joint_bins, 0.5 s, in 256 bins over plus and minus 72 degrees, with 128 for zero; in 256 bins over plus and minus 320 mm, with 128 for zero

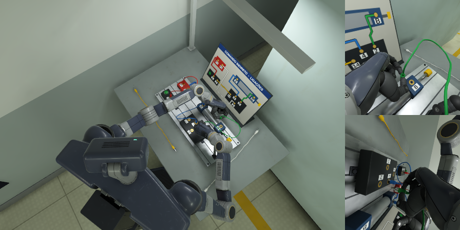R joints 64 40 -85 100 81 -55 -113, 496 -78 115, 73 30 -61, -38 92 0, 2, tips 18 34 106, 19 57 108, 7 45 63, -10 43 56, -22 42 51. L joints -10 61 -32 31 76 -63 -18, 586 -149 108, -42 -46 -78, -72 70 -2, 2, tips 18 -34 106, 18 -57 108, 7 -45 63, -10 -43 56, -22 -42 50. Torso joints 644. Base. Camera 40 -230 1382, 30 24 -92, 54 -84 -4

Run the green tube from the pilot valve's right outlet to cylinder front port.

128 127 127 127 128 128 126 0 128 128 128 128 128 128 128 128 128 128 128 128 128 128 128 128 128 128 127 128 129 126 0 128 130 129 128 126 129 128 128 128 128 128 128 128 128 128 128 128 128 128
